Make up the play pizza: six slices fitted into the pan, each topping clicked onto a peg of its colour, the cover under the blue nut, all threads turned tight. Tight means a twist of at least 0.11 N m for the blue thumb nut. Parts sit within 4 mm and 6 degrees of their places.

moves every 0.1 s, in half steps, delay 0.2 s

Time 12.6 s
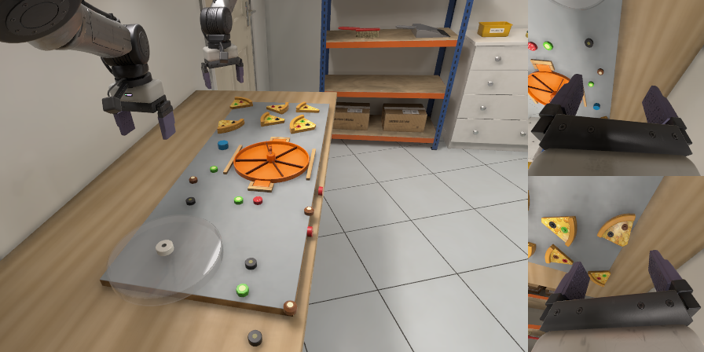C533 R460586515500600500410500457094e490496577 L428578412500600500404500530094e435500337

R523548618500470500460e571496540
R523548618500470500460e567498533
R525550618500472500467e568506527
R522554610500478500500e552512517
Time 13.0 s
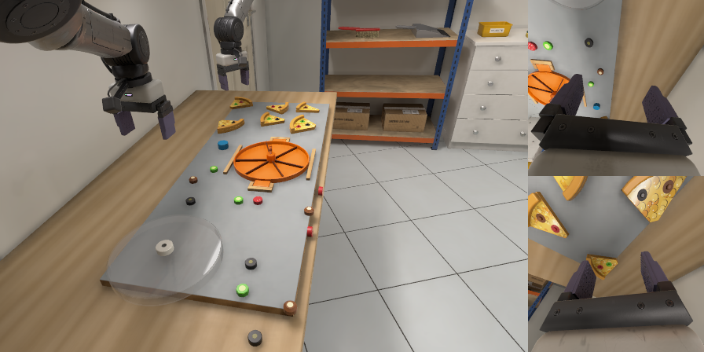C533 R466597540500600500421500438063e505495585 L428578412500600500404500530094e435500337

R520558594500484500500
R511552561501490502500
R504540530
R502522508
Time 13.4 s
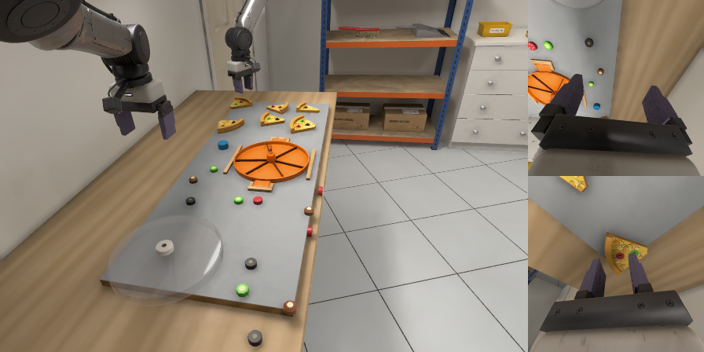C533 R470607559500600500430500429039e512497587 L428578412500600500404500530094e435500337

hold
hold
hold
R498500499
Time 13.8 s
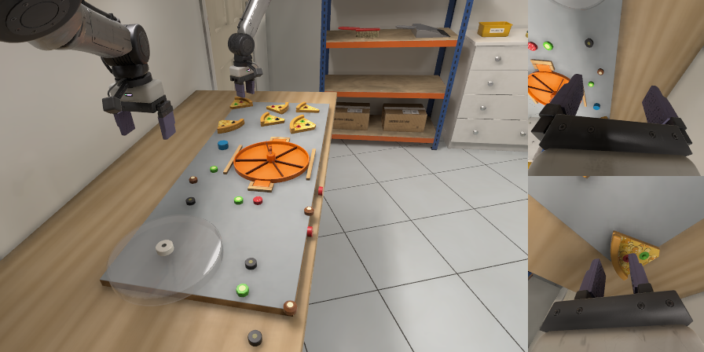C533 R471611561500600500430500428039e512499586 L428578412500600500404500530094e435500337

hold
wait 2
R492510500500498500500
R482522501500496500500
R484530500
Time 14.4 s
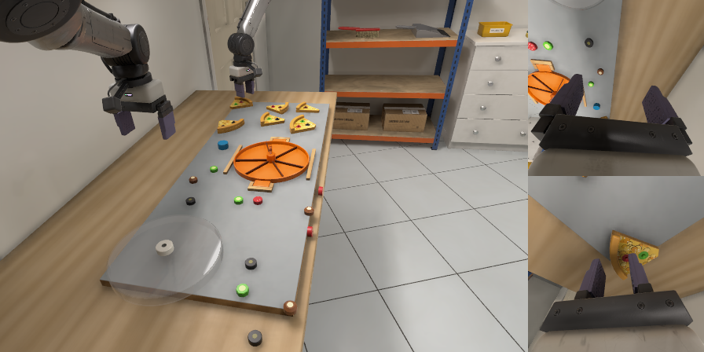C533 R470612561500600500430500428039e511500586 L428578412500600500404500530094e435500337

R494530502
R502520501
R500506500
hold
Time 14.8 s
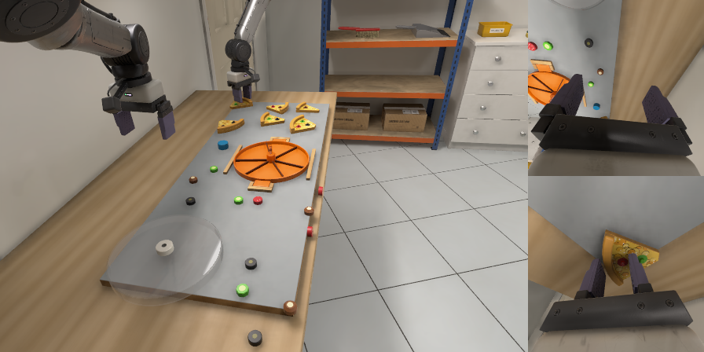C533 R468617561500600500431500427039e508503583 L428578412500600500404500530094e435500337

R500500500500500500480
R500500500
hold
hold
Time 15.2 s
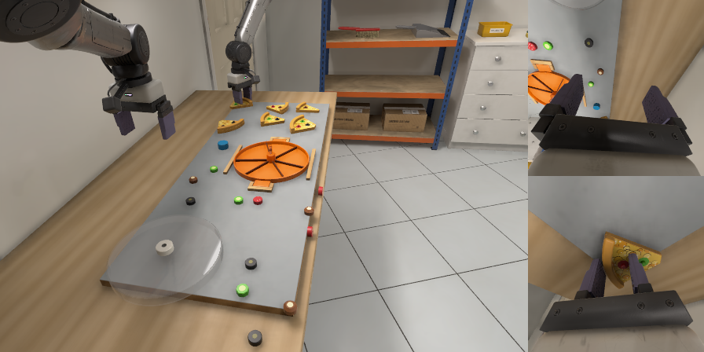C533 R468618561500600500431500427039e508504583 L428578412500600500404500530094e435500337

hold
hold
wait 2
R500484500
R500464500
